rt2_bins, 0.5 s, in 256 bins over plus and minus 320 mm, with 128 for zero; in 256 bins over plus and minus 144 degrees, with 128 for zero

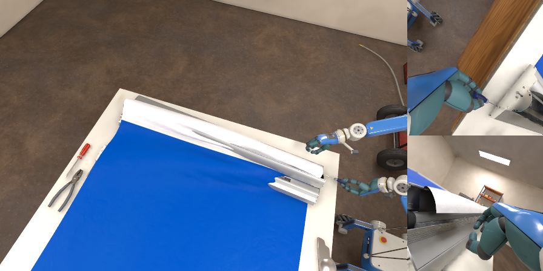R 826 -47 67, 39 44 -81, 80 28 54, 2, tips 18 34 106, 18 60 108, 7 43 74. L 629 6 22, 98 -9 -15, 14 -14 98, 8, tips 15 -35 125, 23 -59 125, 7 -57 125. Base. Camera 1073 708 1161, 19 -49 -85, -91 -41 4

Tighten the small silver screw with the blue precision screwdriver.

0 128 128 128 128 128 128 249 128 128 128 128 128 128 128 128 128 127 128 129 128 128 128 255 128 128 128 128 128 128 128 128 128 128 128 128
